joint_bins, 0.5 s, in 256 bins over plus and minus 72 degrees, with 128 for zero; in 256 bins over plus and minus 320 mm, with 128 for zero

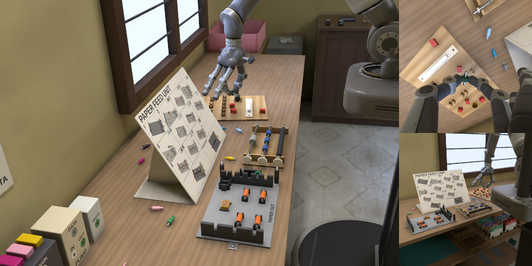R joints 2 33 -12 107 2 47 -97, 587 -98 123, 3 4 -100, 48 88 5, 13, tips 0 -20 175, 30 115 164, 0 16 178, -30 116 164. Torso joints 783. Base. Camera 146 1275 686, 35 -81 -46, -93 -37 -6

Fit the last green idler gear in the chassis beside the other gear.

122 110 147 157 119 115 101 0 128 128 128 128 128 128 128 128 128 128 128 128 128 128 128 128
